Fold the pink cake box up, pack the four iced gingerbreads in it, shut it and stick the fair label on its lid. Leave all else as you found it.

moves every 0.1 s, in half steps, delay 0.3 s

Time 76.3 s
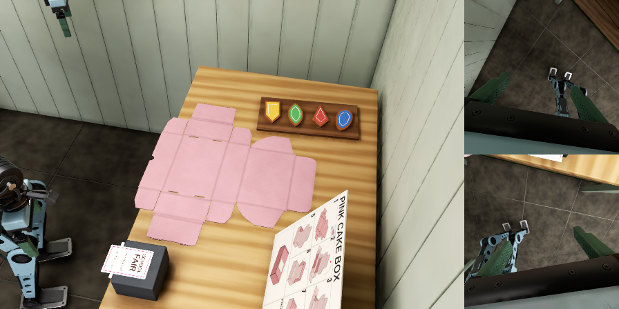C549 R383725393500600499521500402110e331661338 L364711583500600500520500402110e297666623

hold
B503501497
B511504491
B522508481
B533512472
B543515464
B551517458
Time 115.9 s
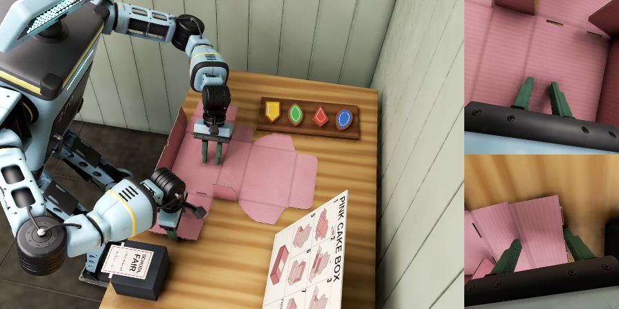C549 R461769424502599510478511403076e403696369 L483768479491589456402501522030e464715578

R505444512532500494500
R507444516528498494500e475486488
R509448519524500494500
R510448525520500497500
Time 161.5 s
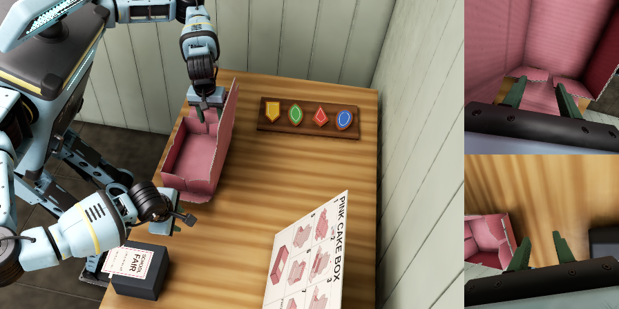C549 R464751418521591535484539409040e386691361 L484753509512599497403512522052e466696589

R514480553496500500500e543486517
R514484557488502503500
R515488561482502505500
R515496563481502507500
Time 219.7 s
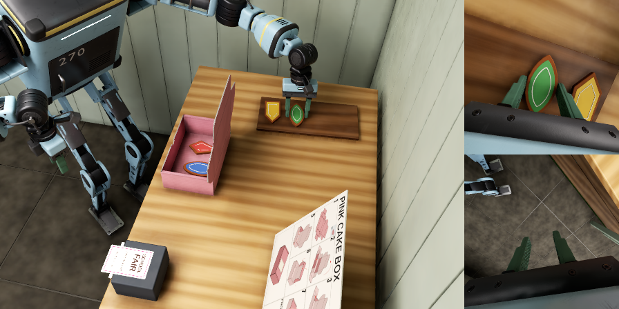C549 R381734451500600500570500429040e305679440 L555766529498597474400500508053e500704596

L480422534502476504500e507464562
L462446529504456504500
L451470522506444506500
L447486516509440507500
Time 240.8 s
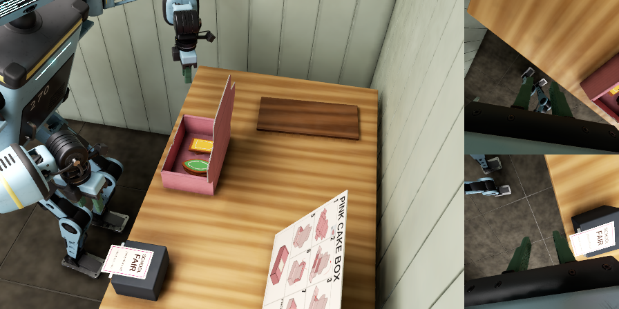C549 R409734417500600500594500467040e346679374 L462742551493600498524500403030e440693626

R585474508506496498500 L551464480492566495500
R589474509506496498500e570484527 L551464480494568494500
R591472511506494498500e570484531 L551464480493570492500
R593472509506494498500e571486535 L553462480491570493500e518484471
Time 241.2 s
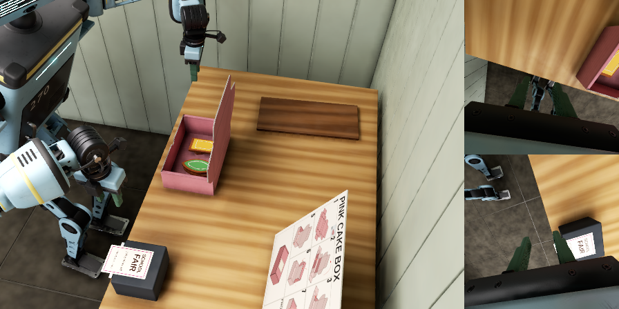C549 R424729419500600504595501469040e357678376 L471736547496600496483495402040e443691622

R589472509508496499500e569490539 L553464480491570493500e518482469
R589470509508496497500e568488545 L553460478491570493500e518482467
R591474509506496498500e570488551 L551464478491570493500
R593474509506496498500 L551462478491570493500
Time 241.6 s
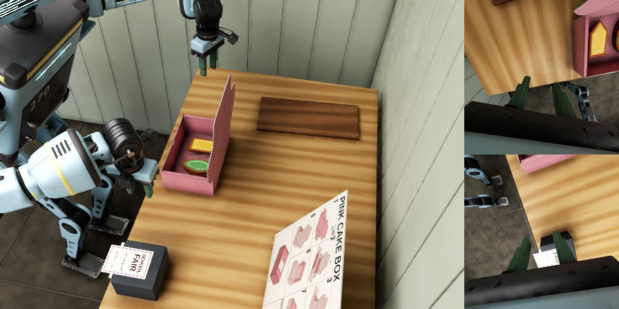C549 R442724420500600508596502473040e372675383 L481729544497600492441492420040e447689616

R591474511506496498500 L551464480493570492500
R589474515506494498500 L550462476491570493500
R580478528504496498500 L548464466491568493500
R567486543502498498500 L541470457493562492500
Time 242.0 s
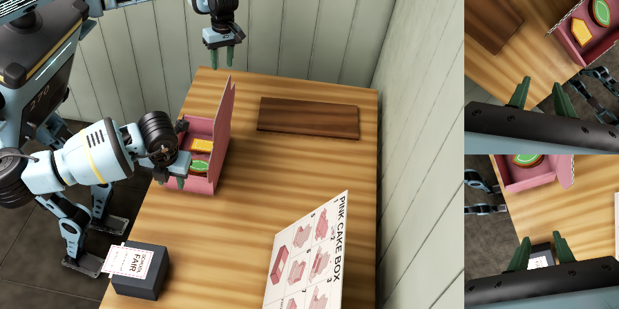C549 R464717423501599514597503476040e388673394 L494719538497599487406492467040e451686608

R548494553502498498500 L520482442496542494500
R528500552 L501494434498522496500e510488447
R513504543 L494500442e507490459
R509502533 L493502458
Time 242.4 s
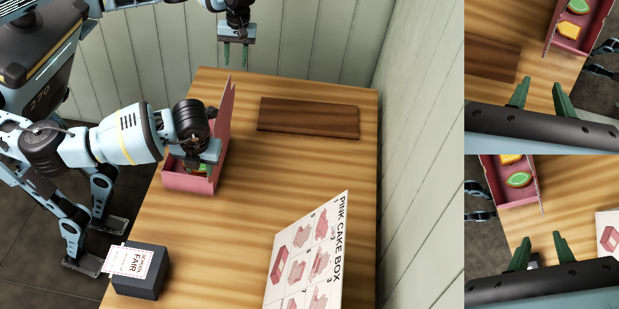C549 R479713429501599517598503479040e403671413 L502713532494599484401496511040e455682595

R503502520 L494504478
hold
L500500500
hold
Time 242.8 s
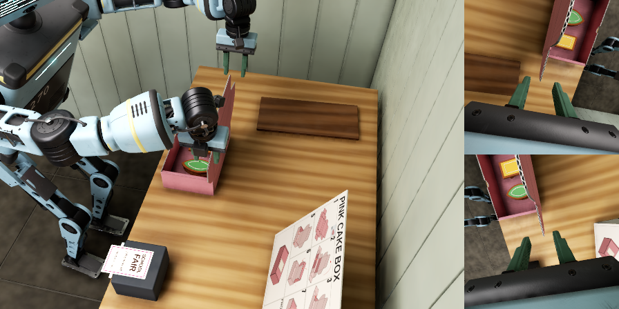C549 R484714439501598518598502479040e407672421 L502712519494598484402498521040e457681586

hold
hold
R500518502500500500490 L500518494500500500490
R500536504 L499536490
R500546506e497516490 L499544488
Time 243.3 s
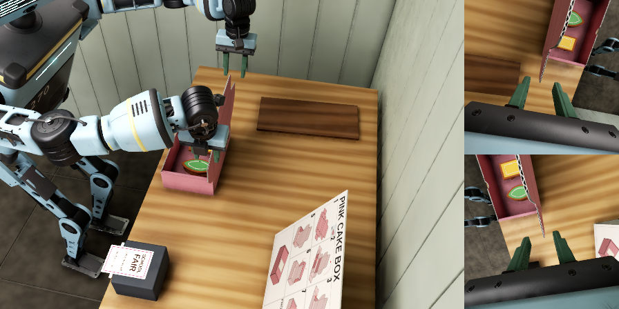C549 R484713439502598517598502479040e407672421 L502712519494598483402498520040e457681585

R500542506 L497542492
R500536506 L496536494
R500526506 L498528496
R500512504 L500514498
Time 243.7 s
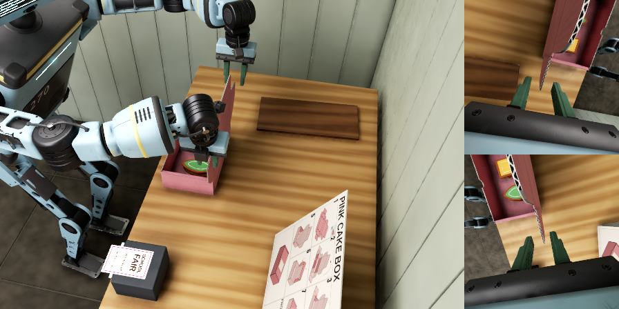C549 R484721440502598517598502479030e407674419 L502720517494598484402498521031e457684585

R500504500
L500500500
R500500500500500500470 L500500500500500500470
hold
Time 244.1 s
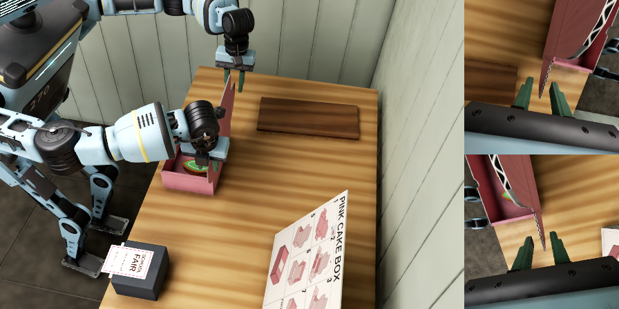C549 R484726441501598518598502479030e407677419 L501725516494598483402498521030e457687585

hold
hold
hold
hold
hold
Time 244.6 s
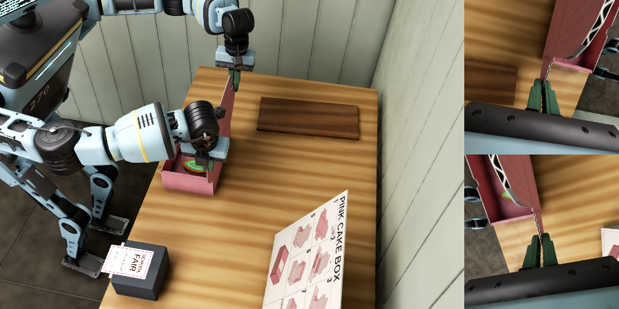C549 R484726441501598518598502479003e407677419 L501725516494598483402498521003e457687585

hold
hold
hold
R502500502
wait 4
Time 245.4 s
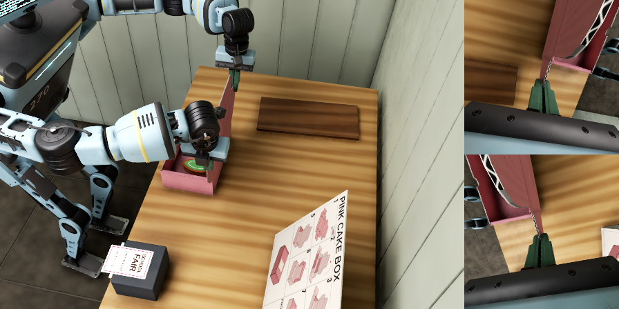C549 R484726441501598518598502479002e407677419 L501725516494598483402498521002e457687585

R494498502500518500500 L494500500500484500500
R486498505500538500500 L486500501500464500500
R481498509498554500500 L478500498502444500500e494498529
R477498514498568500500e473488460 L472500496502430500500
R475498520498580502500e478482470 L469500490502420500500
R478498526500584502500e485480481 L469500486502416500500
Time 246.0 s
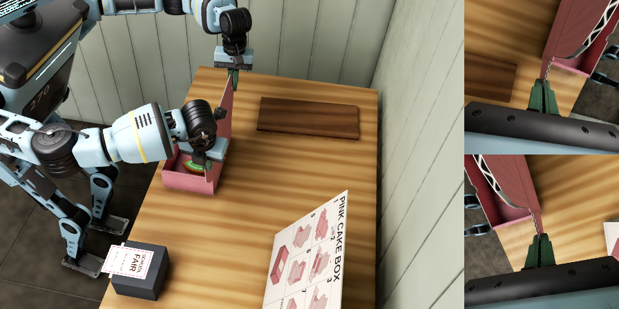C549 R483726442504599517594502466002e406677415 L500725516497598483400498508002e457688588

R480500530500586500500e491480491 L469500482502414500500
R482500531500586498500e496480498 L470500478500416498500
R484500533500584494500e498476504 L472502474498418494500
R484504533499582490500 L472504474497420490500
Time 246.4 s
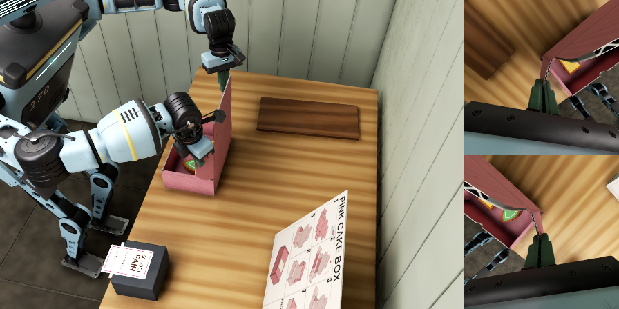C549 R478726446512599511560501420002e401674408 L493724515507599485413499451002e456687592

R484506531501574484500 L472508476493428484500
R482512527502562476500 L473512482488438479500
R478516522502544468500 L469518488488456471500
R473522514497526462500 L468522498487474463500
